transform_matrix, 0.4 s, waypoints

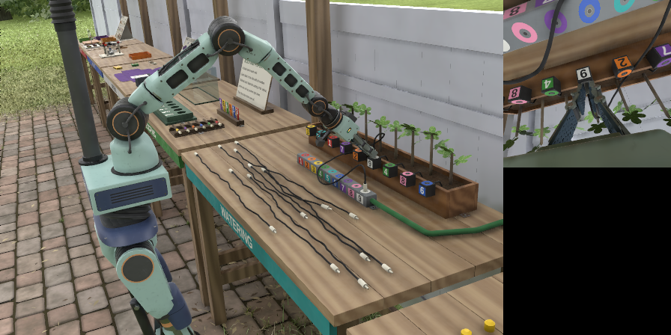R 776 -87 979, 70 1 -71, 0 100 1, 10. Base. Camera -160 -1485 1595, 32 88 -36, 92 -38 -9
matrix: -0.711 0.003 0.703 0.776 0.012 1.000 0.008 -0.087 -0.703 0.014 -0.711 0.979; gripper: 0.010
base: 0.000 0.000 0.000

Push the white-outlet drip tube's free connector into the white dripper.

matrix: -0.705 0.003 0.709 0.776 0.012 1.000 0.007 -0.087 -0.709 0.014 -0.705 0.983; gripper: 0.024
